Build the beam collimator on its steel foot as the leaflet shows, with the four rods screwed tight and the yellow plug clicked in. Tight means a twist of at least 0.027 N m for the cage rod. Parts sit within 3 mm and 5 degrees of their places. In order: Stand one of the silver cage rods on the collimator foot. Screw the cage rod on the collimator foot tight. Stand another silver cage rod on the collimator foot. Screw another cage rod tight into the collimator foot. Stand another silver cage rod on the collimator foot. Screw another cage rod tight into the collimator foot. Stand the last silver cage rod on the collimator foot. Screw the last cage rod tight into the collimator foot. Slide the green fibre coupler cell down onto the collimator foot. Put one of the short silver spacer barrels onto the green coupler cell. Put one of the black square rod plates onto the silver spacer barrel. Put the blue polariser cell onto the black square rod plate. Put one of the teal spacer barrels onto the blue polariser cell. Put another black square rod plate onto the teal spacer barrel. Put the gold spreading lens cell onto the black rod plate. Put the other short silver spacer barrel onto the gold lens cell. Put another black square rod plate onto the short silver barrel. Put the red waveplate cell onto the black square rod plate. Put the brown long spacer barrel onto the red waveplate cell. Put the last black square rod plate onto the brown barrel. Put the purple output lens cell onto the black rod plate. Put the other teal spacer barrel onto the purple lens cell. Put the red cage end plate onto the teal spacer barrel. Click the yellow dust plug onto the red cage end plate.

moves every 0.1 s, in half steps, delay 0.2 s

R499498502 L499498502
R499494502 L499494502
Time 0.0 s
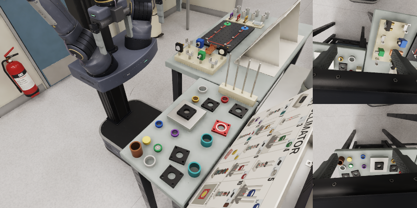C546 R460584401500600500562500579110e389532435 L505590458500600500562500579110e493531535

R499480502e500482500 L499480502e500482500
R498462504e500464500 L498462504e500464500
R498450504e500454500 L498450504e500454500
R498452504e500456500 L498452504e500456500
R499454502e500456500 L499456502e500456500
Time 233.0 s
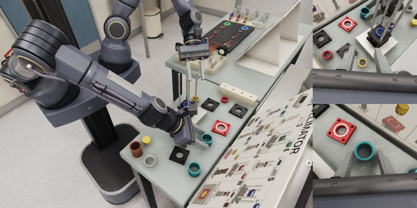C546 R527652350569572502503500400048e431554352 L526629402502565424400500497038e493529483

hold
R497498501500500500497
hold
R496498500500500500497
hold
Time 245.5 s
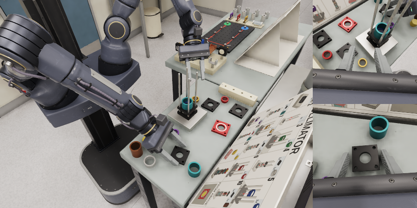C546 R505655338564569468455500411064e424549349 L526629402502565424400500497038e493529483

R497498501500500500460
R497498501500500500460
R498498499500500500460
hold
R497500501500500500460
R497498501500500500490
R497498501500500500490
R496498500500500500490
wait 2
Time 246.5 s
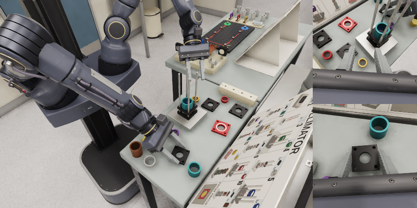C546 R505654338564570468455500411053e424549349 L526629402502565424400500497038e493529483

R498500499
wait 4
R497480501
R497458503500498500500
R498432510498490499500
R495418517500482500500
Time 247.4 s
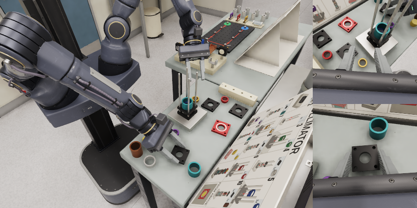C546 R505652338564570468455500410053e423548349 L526629401502565424400500497038e493529483

R494406526500474500500
R493398532500468500500
R492402535500464500500
R493406536500462500500
R495414537500462500500
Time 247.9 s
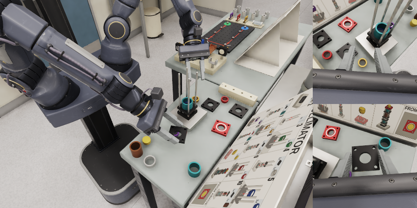C546 R505631344569569480473499404053e411533358 L526629402502565424400500497038e493529483

R495420537500462500500e460474518
R496430535500462500500e465486500
R497438533500462500500e473492497
R498446536501462498500e483496495
R498456536501464498500e491500490
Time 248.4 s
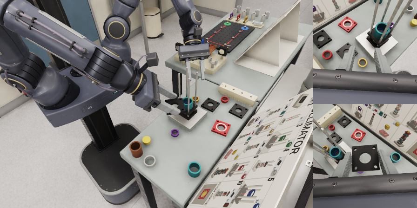C546 R504609353572570505508499400053e400523366 L526629402502565424400500497038e493529483

R499466534500462500500
R499474532500462500500
R501482533502462501500
R502486531500464500500
R502490531501464498500
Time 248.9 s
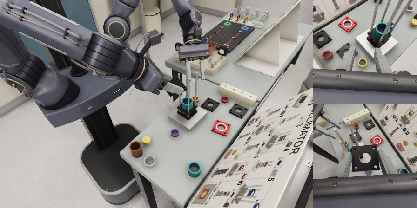C546 R504598363564570532545499411053e398523364 L526629402502565424400500497038e493529483

R500494526501468498500
R500498522500476500500
R499498517500482500500
R499498513500486500500
R498498506500492500500
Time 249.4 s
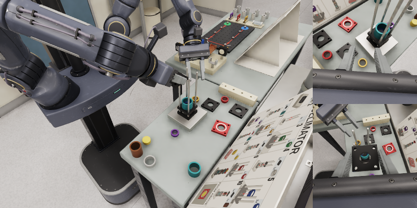C546 R505597370554569548567499426053e403527361 L526629402502565424400500497038e493529483

hold
hold
R509498515
R522500529
R534502538500498500500
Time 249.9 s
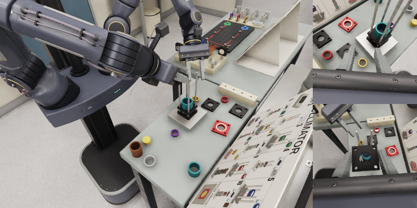C546 R506597372550570551572500430053e405528360 L526629402502565424400500497038e493529483

R534502538
R529504534
R520504524
R511506515
R501508507
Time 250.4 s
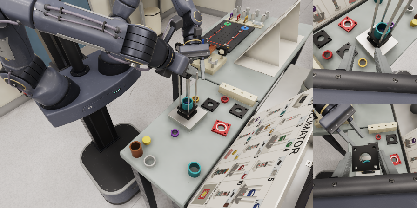C546 R515598381550570552572500431053e412530363 L526629402502565424400500497038e493529483

R497504501501500498500
hold
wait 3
R497500501
R498502499
R496504498
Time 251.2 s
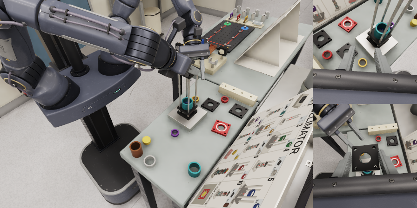C546 R516599382550569552572500431053e414531363 L526629402502565424400500497038e493529483

R496506498
R496508500
R496508500
R497506501
R497504501
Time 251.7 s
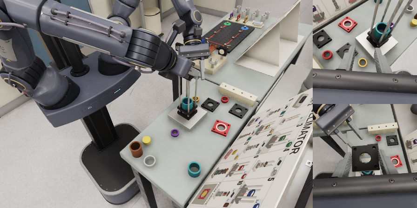C546 R516601382550569552572500431053e414532363 L526629402502565424400500497038e493529483

hold
hold
R496512500
R496526500
R496544500
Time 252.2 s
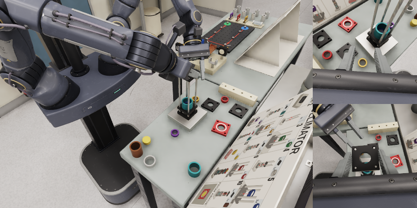C546 R516602382550569552572499431053e414532362 L526629402502565424400500497038e493529483

R496554500
R497560501
R496560500
R496556498
R496552498
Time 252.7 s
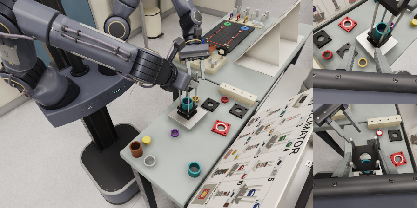C546 R516615382550569552572500431053e418536359 L526629402502565424400500497038e493529483

R496548500
R496538500
R496530500
R496522500
R496516498
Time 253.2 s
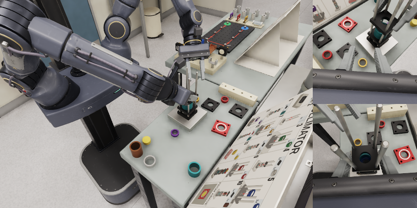C546 R516627382550569552572500431053e422542355 L526629402502565424400500497038e493529483

R498508499
R498502499
hold
hold
R496500500500500500514
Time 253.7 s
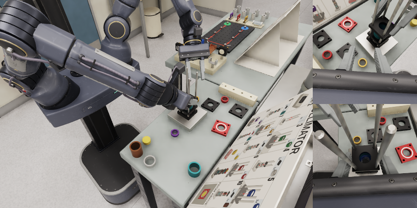C546 R516632382550569552572500431053e424544354 L526628402502565424400500497038e493529483

R496500500500500500509
hold
hold
R498498499
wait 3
R489496491
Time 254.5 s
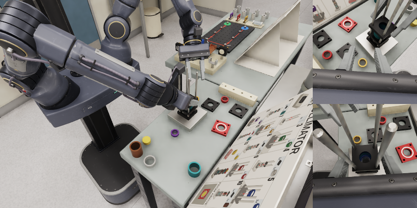C546 R516632382550569552572500431062e424544354 L526629402502565424400500497038e493529483

R478494480
R466490466
R459486459500502500500
R452482449500508500500
R452482449499514502485
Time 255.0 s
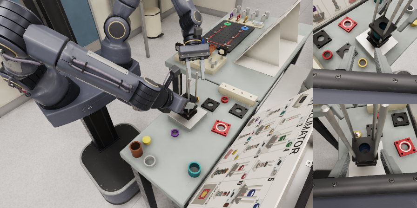C546 R511631377550569552572500431062e420543352 L526629402502565424400500497038e493529483

R460488455497524501500
R472496464497534501500
R478500471498538504500
R480500470498538504500
R480500470499538502500
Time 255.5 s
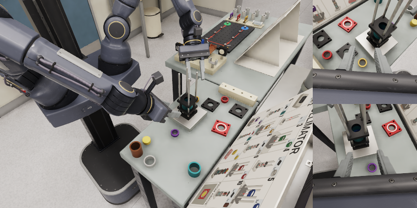C546 R501629365559570539556499417047e408536350 L526629402502565424400500497038e493529483

R478500469499538502500
R476500470498538504500
R478500471498538504500
R478498471499538502500
R476500468499538502500
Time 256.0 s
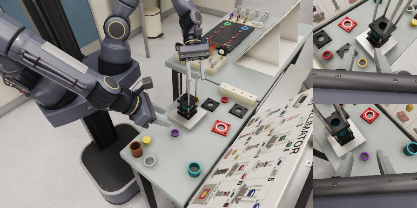C546 R496629357567572516523500403047e402531352 L526629402502565424400500497038e493529483

R476500468498538504500
R476500470500538504500
R475498472501540503500
R474500469501538503500
R472502469500538504500
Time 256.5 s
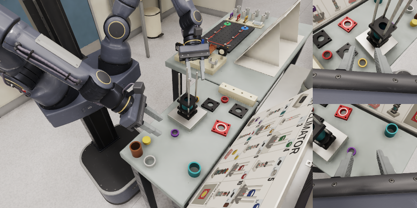C546 R490629349566574492488500401047e399527357 L526629402502565424400500497038e493529483

R473500471499538502500 L497500501
R472500473499538502500e509490530 L497510501
R471500470501538503500e513490536 L498524499
R474498474501536503500e512492529 L497540501
R477500477501532503500e508498517 L497548501
